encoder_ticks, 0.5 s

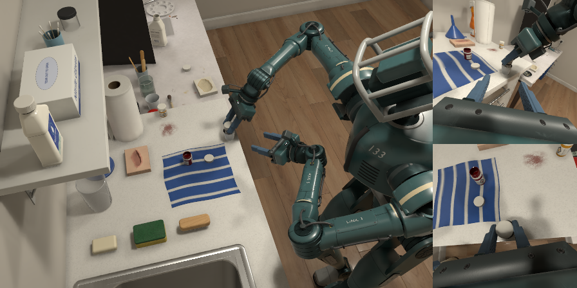R joints 72 89 -73 128 -110 62 38, 431 -352 64, 54 6 -84, 10 -99 -1, 32. L joints 75 -4 -102 113 -2 -68 -93, 347 -236 80, 61 -74 -27, -77 -64 -1, 62. Torso joints 380. Camera 633 723 1196, -9 -66 -74, -97 21 -7
2871,3063,1213,3508,796,2757,2481,32,2904,2004,891,3334,2022,1270,995,62,380

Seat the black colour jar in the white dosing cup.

2851,3100,1227,3338,886,2700,2315,0,2904,2004,891,3334,2022,1269,995,62,380
